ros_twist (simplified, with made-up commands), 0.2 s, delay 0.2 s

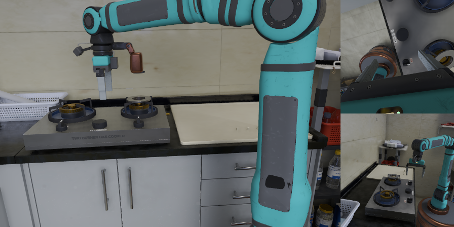R 430 431 206, 0 0 -100, 100 -4 0, 110. Camera -461 302 402, 95 -9 -30, -10 -99 -2

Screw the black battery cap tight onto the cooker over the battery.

finished: true
